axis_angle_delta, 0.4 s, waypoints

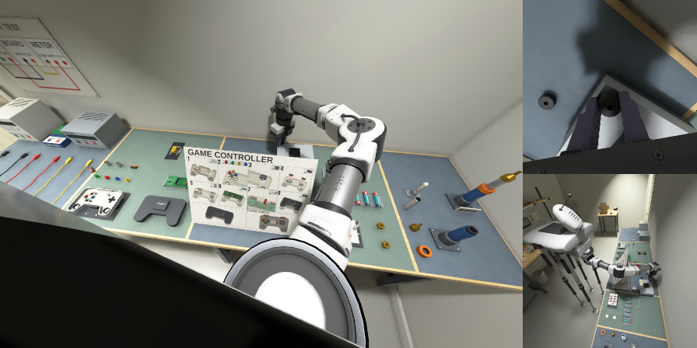R 852 156 72, 0 0 -100, 88 -47 0, 23. Base. Head 21 54. Camera 239 26 657, 56 21 -80, 35 -94 0

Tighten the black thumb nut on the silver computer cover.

position: -0.1 -0.1 0.0; rotation: -0.01 0.01 1.00 4.3; gripper: 3.8
base: 0.0 0.0 0.0
